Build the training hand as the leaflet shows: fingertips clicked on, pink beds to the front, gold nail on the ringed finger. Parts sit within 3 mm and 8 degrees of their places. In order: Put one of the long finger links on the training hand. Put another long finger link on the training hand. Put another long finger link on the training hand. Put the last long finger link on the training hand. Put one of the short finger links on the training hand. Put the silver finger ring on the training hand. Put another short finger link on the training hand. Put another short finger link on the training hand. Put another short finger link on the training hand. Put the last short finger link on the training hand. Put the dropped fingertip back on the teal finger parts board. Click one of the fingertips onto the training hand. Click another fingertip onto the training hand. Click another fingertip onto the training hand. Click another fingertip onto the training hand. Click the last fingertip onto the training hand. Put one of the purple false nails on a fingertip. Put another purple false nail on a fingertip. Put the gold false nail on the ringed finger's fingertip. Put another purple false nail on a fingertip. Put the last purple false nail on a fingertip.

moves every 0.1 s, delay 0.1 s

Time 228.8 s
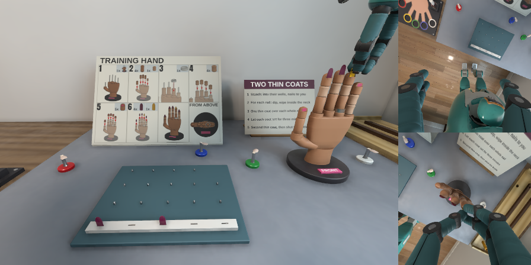C524 R580498337504599516578487561000t500496645i512506646m488503646e627438271 L454459273500600500594501533126t500575645i512426647m488426647e394421233 E480524

Rt500499500i500502500m500501500
Rt500497500i500503500m500503500
Rt500496499i500504499m500504499
Rt500492500i500508500m500509500
Rt500492500m500509500
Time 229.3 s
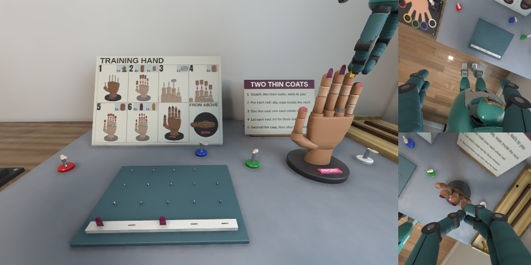C524 R580498337504599516578487561000t500493645i512508646m488506647e628438271 L454459273500600500594501533126t500575645i512426647m488426647e394421233 E480524

Ri500504500
Rt500497500i500501500
Rt500498500
hold
R500499500
R500497499
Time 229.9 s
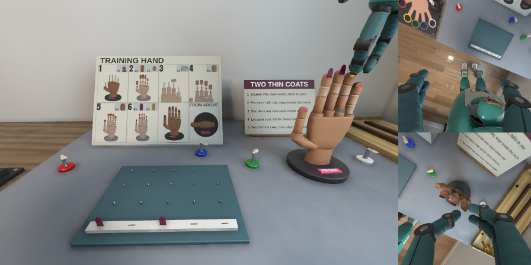C524 R580498337504599516578487561013t500485645i512514646m488515647e628438271 L454459273500600500594501533126t500575645i512426647m488426647e394421233 E480524

R499494499
R492489496499500500500
R482482492
R469481486498500500500e491494510
R457486480498499500500e485491516
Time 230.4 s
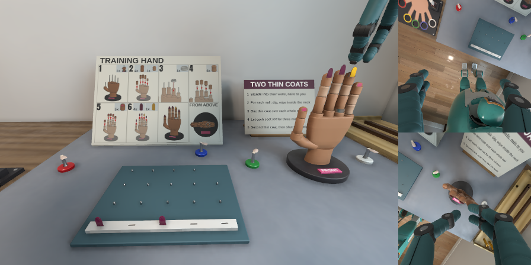C524 R575492334504599515578488561013t500484645i512514646m488515647e627437272 L454459273499600500594501533126t500575645i512426647m488426647e394421233 E480524

R450494476497499500500t500499500i500501500m500501500
R447503475497499501500
R446515474497499501500
R445526475497500501500
R445535475497500501500e464502533
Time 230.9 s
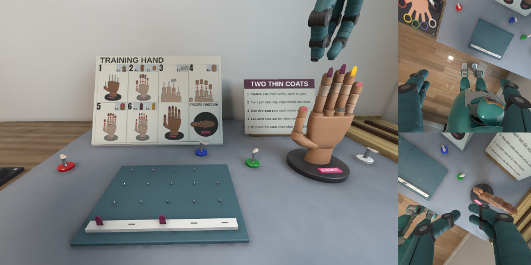C524 R548494321503599511577491563015t500484645i512515646m488515647e616433283 L454458273499600500594501533126t500575645i512426647m488426647e394420233 E480524

R445542475497499501500e459506534
R445545475497499501500e454510534
R446545475497499502500
R446545475497499502500
R446547475497499501500
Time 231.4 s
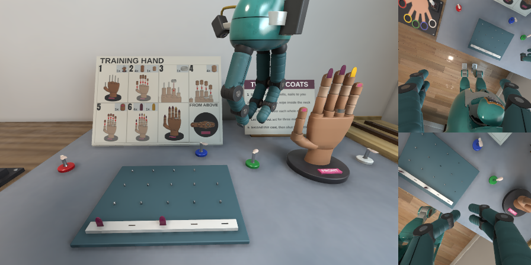C524 R518517307502600505577495564015t500483645i512515646m488515647e592438302 L454459273499600500594501533126t500575645i512426647m488426647e394420233 E480524

R446546476497500501500e439527520
R448545476498500502500
R457541480498499501500
R468535485
R480525491499500501500
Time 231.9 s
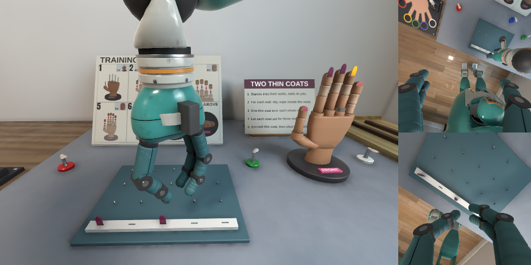C524 R491540295501600500576499565015t500483645i512515646m488515647e561453311 L454458273499600500594501533126t500575645i512426647m488426647e394420233 E480524

R491515496
R498506500
R500502500
hold
hold
hold
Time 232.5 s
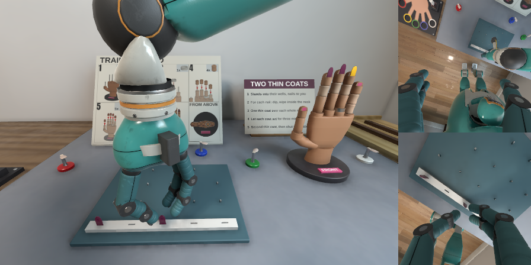C524 R488546293500600500576500565015t500483645i512515646m488515647e554459311 L454458273500600500594501533126t500575645i512426647m488426647e394420233 E480524

hold
R500504501
R501507501
R501509500
R500508500t500503500i500496500m500496500
R500506500t500504500m500495500
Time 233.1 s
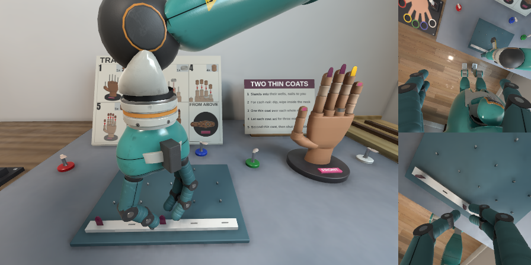C524 R488549293500600500576500565015t500483645i512515646m488515647e554461311 L454458273500600500594501533126t500575645i512426647m488426647e394420233 E480524

R500504500t500504500i500496500m500495500
Rt500504500i500495500m500495500
Rt500504500m500495500
Rt500504500i500495500m500495500
Rt500504500i500495500m500495500
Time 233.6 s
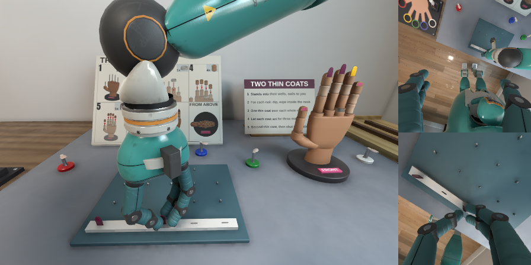C524 R488551293500600500576500565002t500490645i512509646m488508647e554462311 L454458273500600500594501533126t500575645i512426647m488426647e394420233 E480524

Rt500504500
Rt500502499i500499499m500498499
Rt500505498i500496498m500495498
Rt500507497i500494497m500493497
Rt500507497
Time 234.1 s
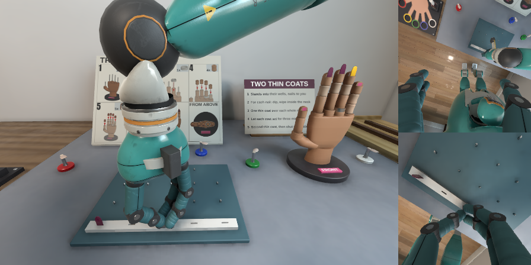C524 R488551293500600500576500565000t500494645i512505646m488503646e554462311 L454458273500600500594501533126t500575645i512426647m488426647e394420233 E480524

R500498501i500494498
R502495501
R509487504501500500500
R518478507
R531469513502500500500e536473499
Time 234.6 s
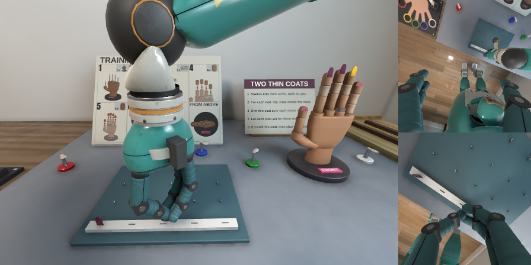C524 R490547295500600501576499565000t500495644i512504646m488502646e556460312 L454458273500600500594500533126t500575645i512426647m488426647e394420233 E480524

R544465518503500500500e550469495
R552462521503500500500e559469489
R555462522503501500500e563472482
R555462523503501500500e563475476
R555462523503500500500e559479470
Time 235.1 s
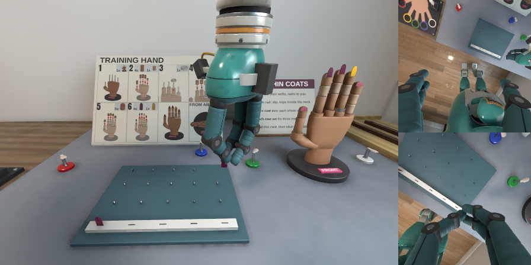C524 R516527305499600506576497564000t500495644i512504646m488502646e583445307 L454458273500600500594500533126t500575645i512426647m488426647e394421233 E480524

R556462523503500499500e558482465
R555461524503501499500e552486462
R555462523503501499500e547491460
R556461524504500500500e540492458
R556462523504500500500
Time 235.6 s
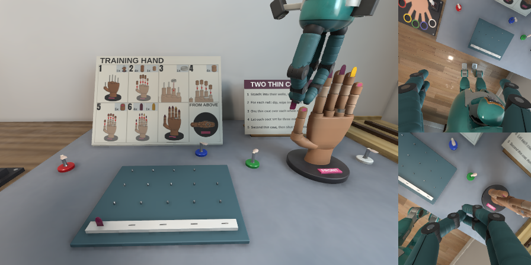C524 R546506318499599513577493563000t500495644i512504646m488502646e614437287 L454458273500600500594500533126t500575645i512426647m488426647e394421233 E480524

R555464523503501499500
R554465524503501499500
R554472523503500500500
R550488521503500500500
R543505518503501499500
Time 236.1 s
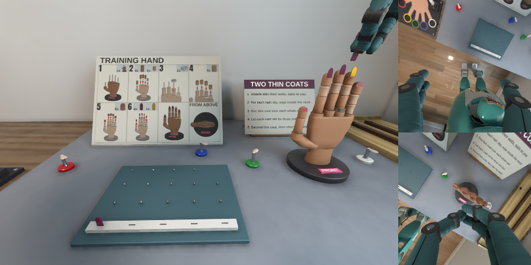C524 R576489331498598518577490562000t500495644i512504646m488502646e629436268 L454459273500600500594500533126t500575645i512426647m488426647e394421233 E480524

R528519513
R515525507
R507520503501500500500
R502511501
hold
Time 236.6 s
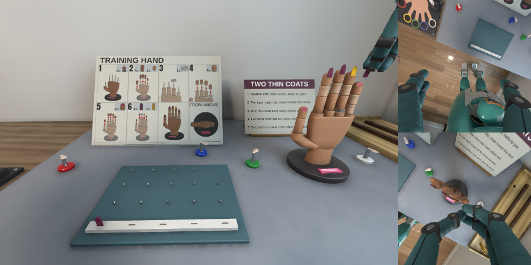C524 R587498335499598521578488562000t500495644i512504646m488502646e632438263 L454459273500600500594501533126t500575645i512426647m488426647e394421233 E480524

hold
hold
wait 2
R500503500500499499500
R501505501499499498500
R501506501
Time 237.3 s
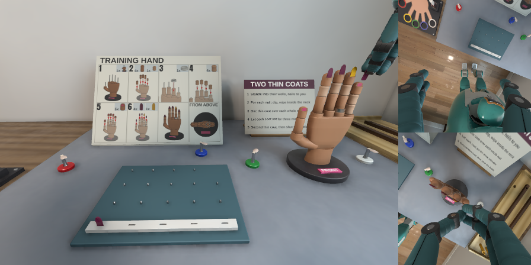C524 R587499335500598521577487562000t500495644i512504646m488502646e632438263 L454459273500600500594501533126t500575645i512426647m488426647e394421233 E480524

R500505502
R500504503
R500502504
R500501503
hold
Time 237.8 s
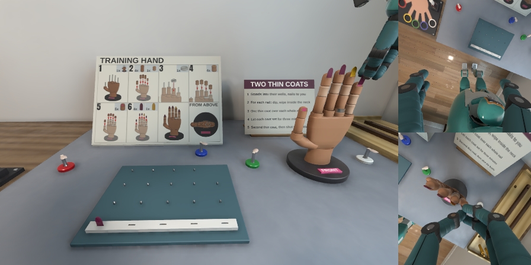C524 R587501337501598520577487562000t500495644i512504646m488502646e631438265 L454459273500600500594501533126t500575645i512426647m488426647e394421233 E480524

hold
hold
R500501500
R500502500
R500503500498500500500
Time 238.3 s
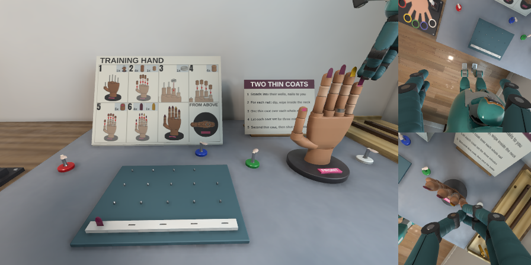C524 R587501337501598520577487562000t500495644i512504646m488502646e631438265 L454459273500600500594501533126t500575645i512426647m488426647e394421233 E480524

R500503501496499500500
R500503502495500500500
R500504502496500499500
hold
R500501500499500500500
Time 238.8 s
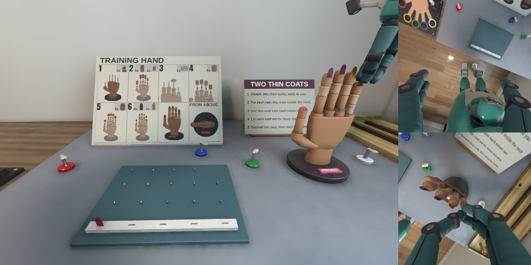C524 R587503337501599514577490564000t500495644i512504646m488502646e629438268 L454459273500600500594501533126t500575645i512426647m488426647e394421233 E480524

hold
hold
Rt500505498i500496498m500496498
Rt500502499i500499499m500499499
Rt500499500i500501500m500501500
